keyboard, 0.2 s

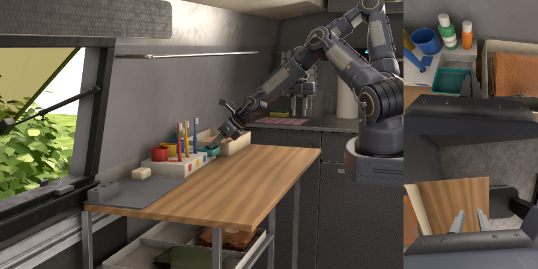R 382 258 2134, 0 100 0, 94 0 -34, 30. L 41 360 1978, -66 71 24, 34 0 94, 2. Base. Camera 1239, 0 16 99, 100 0 0

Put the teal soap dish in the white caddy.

L> a1 r1 w1 x2
